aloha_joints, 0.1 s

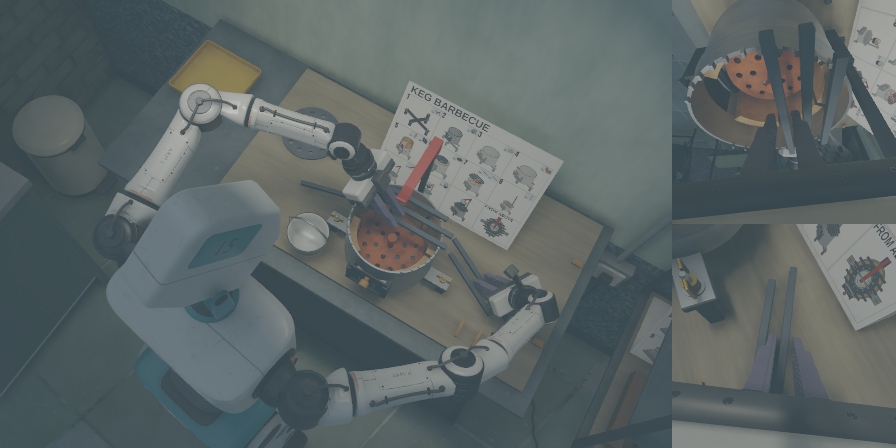R joints 80 41 -115 35 -29 64 -95, 613 -354 33, 20 54 -82, 93 -36 0, 22. L joints 104 14 -102 81 117 -51 -22, 516 -108 244, 9 -56 -82, 99 15 0, 22. Torso joints 389. Base. Camera -79 -371 1683, 31 23 -92, 65 -76 3
[1.818, 0.248, -1.787, 1.412, 2.049, -0.886, -0.387, 0.17, 1.391, 0.716, -2.003, 0.615, -0.506, 1.113, -1.658, 0.17, 0.389, 0.000, 0.000, 0.000]

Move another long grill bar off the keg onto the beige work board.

[1.819, 0.248, -1.786, 1.411, 2.049, -0.887, -0.386, 0.00, 1.391, 0.716, -2.003, 0.615, -0.506, 1.114, -1.658, 0.17, 0.389, 0.000, 0.000, 0.000]
